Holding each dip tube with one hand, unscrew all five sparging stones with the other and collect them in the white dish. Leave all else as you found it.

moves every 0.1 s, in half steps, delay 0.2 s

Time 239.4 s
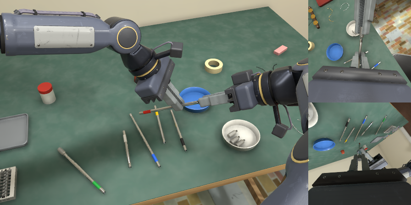C544 R526621375421553531453480414011e547560288 L514630380554584497472515405006e414559349

R501496498601434460500
R501496498601432460500e512516492
R501496498601432460500
R501496498593438463500
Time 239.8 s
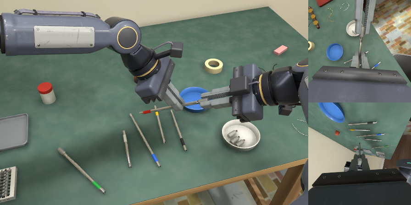C544 R526621375421553532501552415011e550563285 L514630380555584497472515405006e413559349

R501496498559462476500
R501496498524484491500
R501498498505498498500
hold
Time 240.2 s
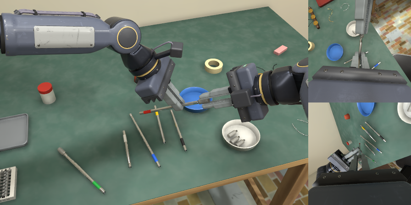C544 R526620375421553531534580450011e552565284 L514630380555584497472515405006e413559349

hold
R501496498500502500510
R501496498500502500508
hold
hold
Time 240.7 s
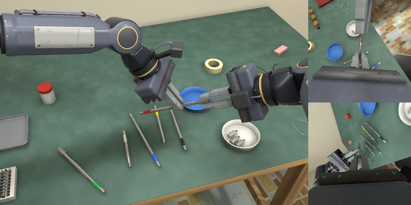C544 R526621375421553532534580451011e552565284 L514630380555584497472515405006e413559349

hold
hold
R496498498492504503500
R496498498459526517500
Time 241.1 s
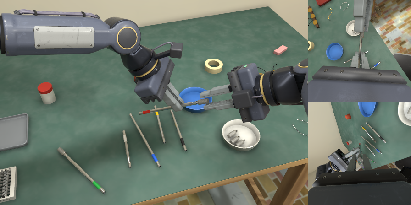C544 R526620375422553532534580451019e552565283 L514630380554584497472515405006e413559349

R496500498424550532500
R496498498407564537500
R496498498401566539500
R496498498401566539500
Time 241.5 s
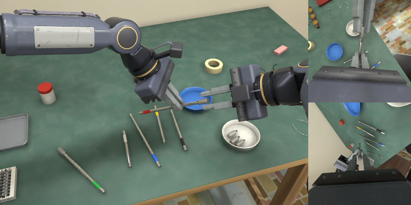C544 R526621375421553532501553415019e550563285 L514630380554584497472515405006e413559349

R498498499400568541500
R496498498401566539500
R497498497401566539500
R496498498400566541500
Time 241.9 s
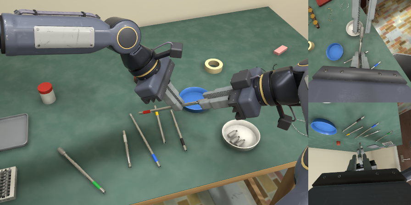C544 R526620375421553532452481414019e547560287 L514630380554584497472515405006e413559349

R498498499400568541500
R498500499401566539500
R496500498401566539500
R496498498400568541500e478494519
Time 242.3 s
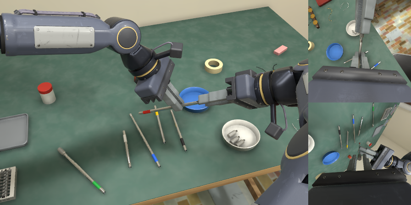C544 R526620375421553532439424478019e544558289 L514630380554584497472515405006e413559349

R496498498401566539500
R498498499401566539500
R496500498400568541500
R499500497400568541500
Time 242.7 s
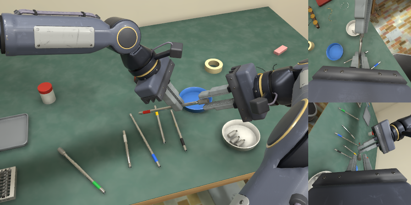C544 R526620375421553532472424558019e539556292 L514630380554584497472515405006e413559349

R497498497400566541500
R498498499400568541500
R496498498400568541500
R496498498401566539500
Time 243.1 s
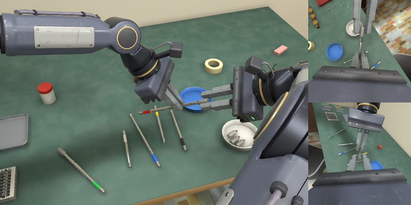C544 R526621375421553532527482595019e537555294 L514630380554584497472515405006e413559349

R498500499399568540500
R498498499401566539500
R499498497401566539500
R497498497401566539500e482502516
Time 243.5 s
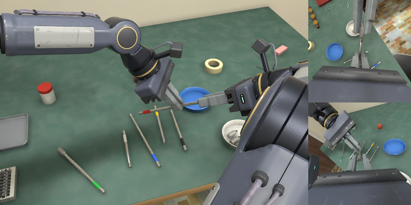C544 R526621375421553532560554559019e534555296 L514630380554584497472515405006e413559349

R496498498401568539500
R496498498400568541500
R498500499408562538481
R498500499441540524500
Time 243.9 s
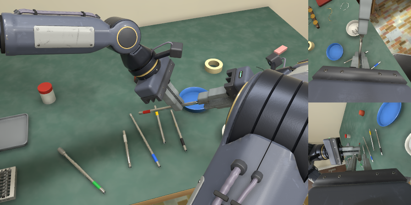C544 R525621375421553532548585479019e531554298 L514630380554584497472515405006e413559349

hold
R499498497496504500500
hold
hold
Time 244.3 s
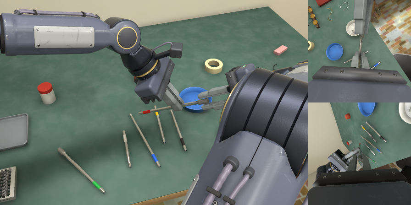C544 R525621375421553532533580449011e530555299 L514630380554584497472515405006e413559349

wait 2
R498498499540472485500
R498498499578446467500
R499498497600434459500
R499496497599434461500e511506496
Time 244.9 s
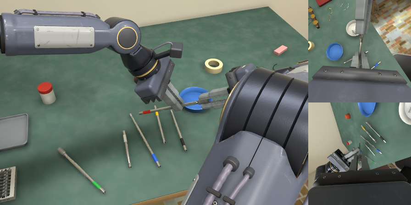C544 R525621375421553531544584469011e531555298 L514630380554584497472515405006e413559349

R499498497601432460500
R500498500601432460500
R501496498601432460500
R501498498599434461500
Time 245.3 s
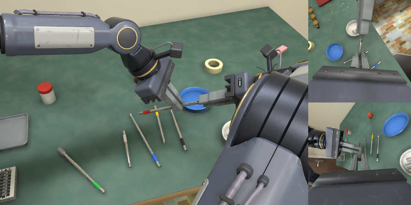C544 R525621375421553532561561551011e533555297 L514630380554584497472515405006e413559349

R499498497599436461500
R499498497600434459500
R501496498600432459500
R501498498601432460500
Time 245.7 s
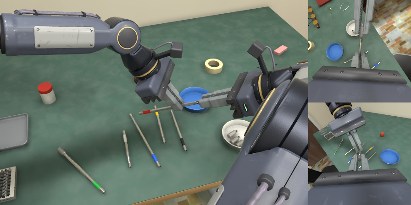C544 R526621375421553532533492594011e537555294 L514630380554584497472515405006e413559349

R501498498601434460500e511506494
R501498498601434460500
R501496498600434459500
R501498498600432459500
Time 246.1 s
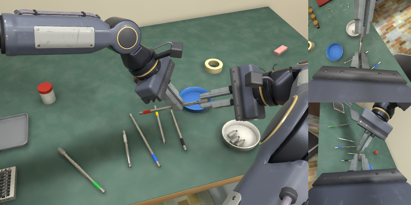C544 R526621375421553532479429567011e539556292 L514630380554584497472515405006e414559349

R501496498600434459500
R501498498601434460500
R501496498601434460500
R501496498601432460500
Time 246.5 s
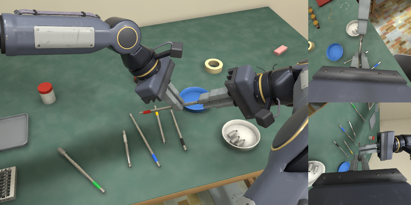C544 R526621375421553531442420490011e543558290 L514630380555584497472515405006e413559349

R501496498599434461500
R501496498599434461500
R501496498599434461500
R501496498601432460500
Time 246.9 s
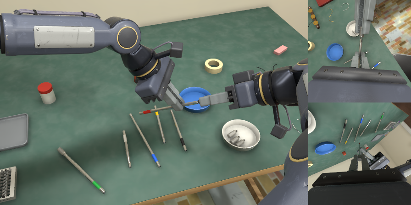C544 R526621375421553531448470420011e547560287 L514630380554584497472515405006e413559349

R501496498601434460500
R501496498601434460500e515514491
R501496498599434461500
R501496498593436463500
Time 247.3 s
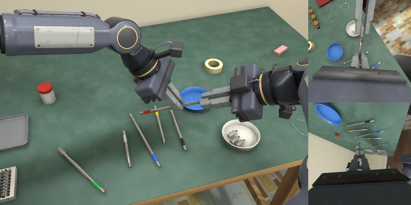C544 R526620375422553532494544411011e550563285 L514630380555584497472515405006e413559349

R501498498562460475500
R501498498526484490500
hold
R501496498
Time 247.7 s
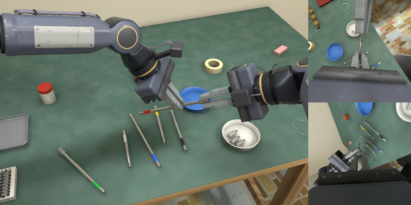C544 R526621375422553532534580450011e552565284 L514630380555584497472515405006e413559349

R501496498500502500510
R501496498500502500508
hold
hold
R497498497492504503500
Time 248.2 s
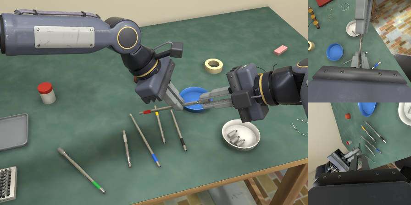C544 R526620375422553532534580451017e552565283 L514630380554584497472515405006e413559349

R497498497459526517500
R496498498425550530500
R496498500404566538500
R496500498403566540500
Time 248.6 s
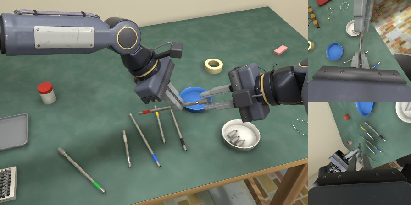C544 R526620375421553532515566426019e551564284 L514630380554584497472515405006e413559349

R496498498400566541500
R496498498400566541500
R496498498399568540500
R497500497401566539500
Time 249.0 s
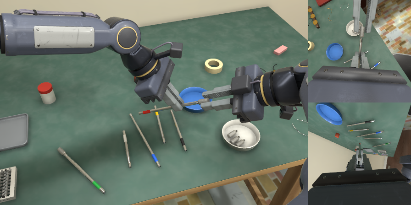C544 R526620375421553532468509406019e548561287 L514630380554584497472515405006e413559349

R496498498401566539500
R498498499401566539500
R498498499399568540500
R498498499401566539500e477494518
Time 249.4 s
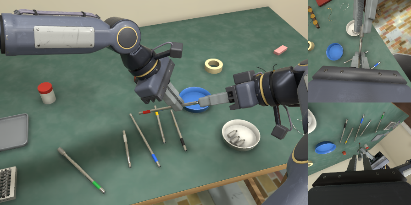C544 R526620375421553532439440449019e545558289 L514630380554584497472515405006e413559349

R496498498401566539500
R496500498401568539500
R496500498400568541500
R496498498403566540500
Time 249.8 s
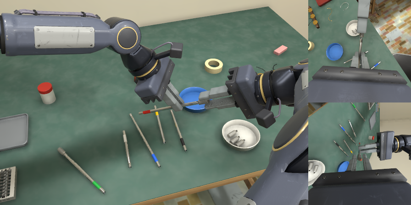C544 R526620375421553532455416531019e540556292 L514630380554584497472515405006e413559349

R499498497400566541500
R498498499400568541500
R498500499401566539500
R496500498400568541500
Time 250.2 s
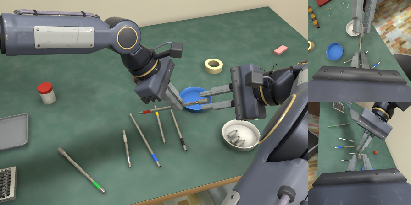C544 R526620375421553532506455589019e538556294 L514630380554584497472515405006e413559349

R496498498401566539500
R499498497401566539500
R498498499401566539500
R496498498403566540500e480502515
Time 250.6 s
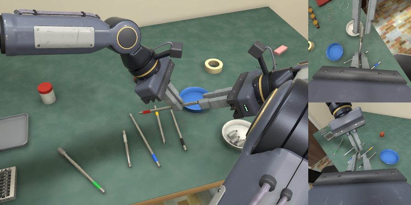C544 R526621375421553532552530580019e535555296 L514630380554584497472515405006e413559349

R496498498401568539500
R496498498399568540500
R499498497400566541500
R498500499407562537481
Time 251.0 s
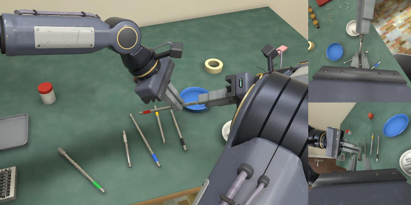C544 R526621375421553532559580511019e531555298 L514630380554584497472515405006e413559349

R498500499442540522500
R496498498476518509500
hold
hold
